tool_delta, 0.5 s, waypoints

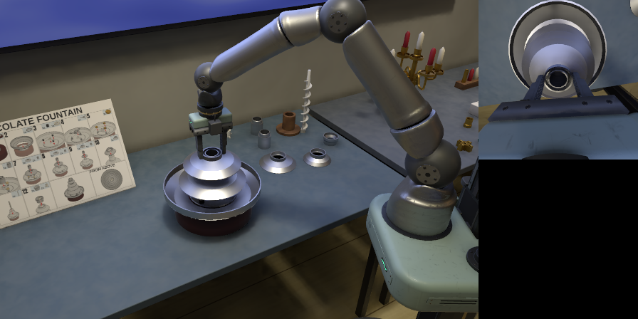R -72 653 1050, 0 100 -1, 92 0 40, 57. Base. Camera 874, 0 54 84, 100 -1 0

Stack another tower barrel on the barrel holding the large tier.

R500500496500500500517
